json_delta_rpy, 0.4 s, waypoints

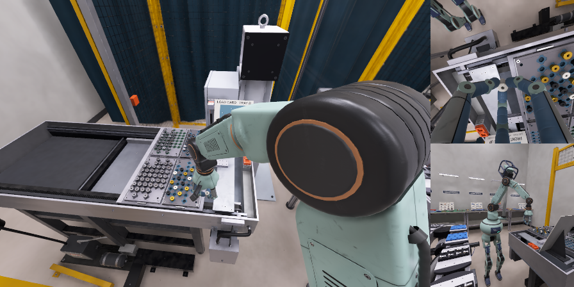R 390 249 62, -1 -1 -100, 77 64 -1, 13, tips 0 -13 145, 12 8 145, -13 8 145. Base. Camera 54 211 626, 75 1 -66, 2 -100 0

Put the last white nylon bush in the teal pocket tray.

{"arm": {"position": {"x": 6.7, "y": 84.6, "z": -16.7}, "rotation": {"roll": 1.0, "pitch": -0.2, "yaw": 3.4}, "grip": 0.00, "thumb": {"thumb_x": 0.0, "thumb_y": 15.0, "thumb_z": -8.0}, "index": {"index_x": -21.6, "index_y": -9.8, "index_z": -13.0}, "middle": {"middle_x": 20.0, "middle_y": -12.1, "middle_z": -13.0}}, "base": {"forward": -0.7, "left": -0.3, "turn_left": 0.0}}
